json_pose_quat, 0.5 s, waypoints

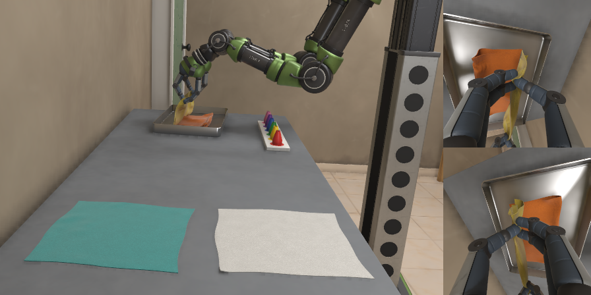R 669 -78 111, 23 0 -97, -97 5 -23, 0, tips 0 -4 140, 12 6 144, -12 6 144. L 669 115 112, 24 0 -97, 97 6 23, 0, tips 0 4 141, 12 -7 144, -12 -7 144. Base. Camera 398 1665 397, 8 -96 -28, -99 -10 5
{"right": {"position": [0.669, -0.078, 0.111], "rotation": [0.085, -0.684, 0.720, -0.081], "gripper": 0.000, "thumb": [0.000, -0.004, 0.140], "index": [0.012, 0.006, 0.144], "middle": [-0.012, 0.006, 0.144]}, "left": {"position": [0.669, 0.115, 0.112], "rotation": [0.086, 0.682, 0.721, 0.081], "gripper": 0.000, "thumb": [0.000, 0.004, 0.141], "index": [0.012, -0.007, 0.144], "middle": [-0.012, -0.007, 0.144]}, "base": [0.000, 0.000, 0.000]}

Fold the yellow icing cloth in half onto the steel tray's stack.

{"right": {"position": [0.644, -0.078, 0.088], "rotation": [0.110, -0.684, 0.713, -0.104], "thumb": [0.000, 0.013, 0.130], "index": [0.012, -0.009, 0.136], "middle": [-0.012, -0.010, 0.136]}, "left": {"position": [0.643, 0.114, 0.089], "rotation": [0.110, 0.679, 0.718, 0.104], "thumb": [0.000, -0.014, 0.130], "index": [0.012, 0.008, 0.136], "middle": [-0.012, 0.010, 0.136]}}
